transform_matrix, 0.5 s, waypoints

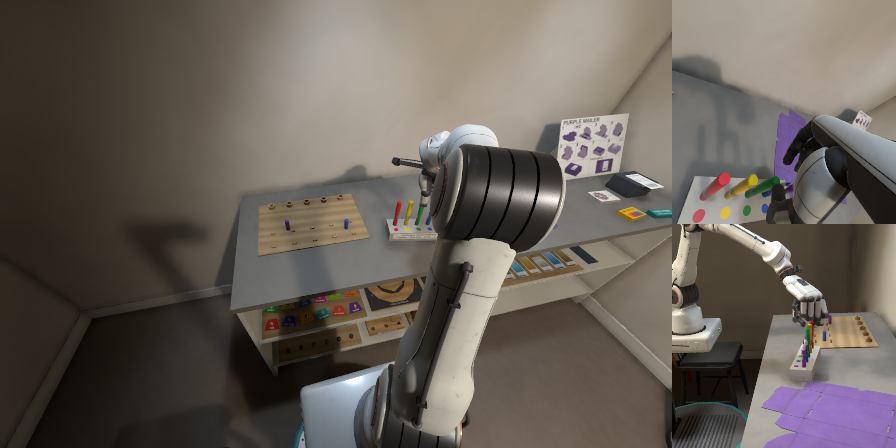R 632 -355 972, -1 -10 -100, 76 -64 5, 20, tips 24 34 160, 25 91 157, 8 62 105, -14 57 94, -31 56 84. Base. Camera 21 135 1519, 70 -17 -69, -24 -97 0
matrix: 0.646 0.763 -0.014 0.632 0.759 -0.644 -0.099 -0.355 -0.085 0.053 -0.995 0.972; gripper: 0.020; thumb: 0.024 0.034 0.160; index: 0.025 0.091 0.157; middle: 0.008 0.062 0.105; ring: -0.014 0.057 0.094; little: -0.031 0.056 0.084
base: 0.000 0.000 0.000

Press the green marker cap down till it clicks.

matrix: 0.647 0.762 -0.018 0.624 0.757 -0.645 -0.100 -0.349 -0.087 0.051 -0.995 0.945; gripper: 0.012; thumb: 0.025 0.042 0.155; index: 0.025 0.090 0.157; middle: 0.008 0.062 0.106; little: -0.030 0.056 0.084
